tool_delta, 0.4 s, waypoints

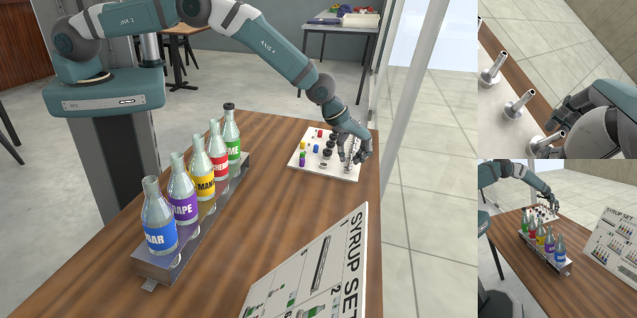R 318 446 701, 0 100 0, 99 0 -15, 19, tips 15 30 125, 24 64 125, 6 64 125. Base. Camera 506, 0 54 84, 100 1 0

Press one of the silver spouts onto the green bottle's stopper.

R500500509500500500499t500500500i500500500m500500500 B500500500
